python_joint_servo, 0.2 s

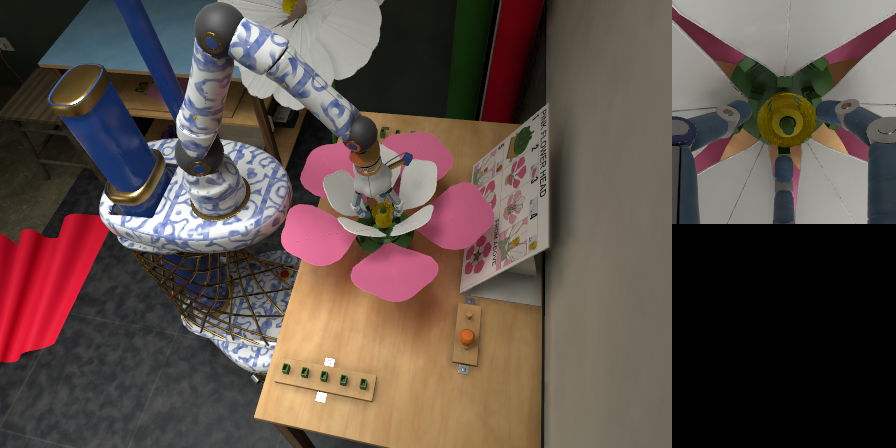R joints -21 19 -23 118 15 37 73, 484 10 937, 14 2 -99, 9 -100 -1, 62, tips 0 -40 147, 34 19 147, -33 19 147. Torso joints 525. Base. Camera 635 -702 1933, -21 53 -82, 97 21 -11
arm.servo_j([-0.368, 0.336, -0.410, 2.065, 0.255, 0.641, 1.276])
arm.gripper.move(0.062)
arm.move_thumb(0.000, -0.040, 0.147)
arm.move_index(0.034, 0.019, 0.147)
arm.move_middle(-0.033, 0.019, 0.147)
torso.move(0.525)
base.move(0.000, 0.000, 0.000)

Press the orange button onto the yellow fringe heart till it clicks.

arm.servo_j([-0.394, 0.252, -0.444, 2.027, 0.194, 0.723, 1.320])
arm.gripper.move(0.061)
arm.move_thumb(0.000, -0.039, 0.147)
arm.move_index(0.033, 0.019, 0.147)
